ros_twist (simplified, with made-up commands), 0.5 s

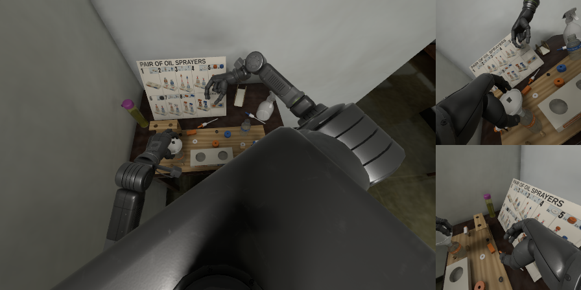R 429 -292 956, -16 62 -77, 97 26 0, 31, tips 15 23 124, 24 70 125, 6 70 125, -10 41 66, -21 39 59. L 349 -41 916, 21 -26 -94, -72 62 -33, 61, tips 15 -8 124, 24 -83 125, 6 -84 126, -10 -40 64, -22 -39 58. Base. Head -36 64. Camera 40 -38 1452, 35 -25 -90, -59 -81 0

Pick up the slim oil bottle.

right_twist: {linear: {x: 0.000, y: 0.000, z: 0.000}, angular: {x: 0.00, y: 0.00, z: 0.00}}
right_gripper: {position: 0.031}
right_thumb: {thumb_x: 0.000, thumb_y: 0.000, thumb_z: 0.000}
right_index: {index_x: 0.000, index_y: 0.000, index_z: 0.000}
right_middle: {middle_x: 0.000, middle_y: 0.000, middle_z: 0.000}
right_ring: {ring_x: 0.000, ring_y: 0.000, ring_z: 0.000}
right_little: {little_x: 0.000, little_y: 0.000, little_z: 0.000}
left_twist: {linear: {x: 0.000, y: 0.001, z: 0.000}, angular: {x: 0.00, y: 0.00, z: 0.00}}
left_gripper: {position: 0.086}
left_thumb: {thumb_x: 0.000, thumb_y: 0.022, thumb_z: 0.000}
left_index: {index_x: 0.000, index_y: -0.024, index_z: 0.000}
left_middle: {middle_x: 0.000, middle_y: -0.025, middle_z: 0.000}
left_ring: {ring_x: 0.000, ring_y: 0.000, ring_z: 0.002}
left_little: {little_x: 0.000, little_y: 0.000, little_z: 0.002}
cmd_vel: {linear: {x: 0.000, y: 0.000}, angular: {z: 0.000}}
head: {pan: 0.00, tilt: 0.00}
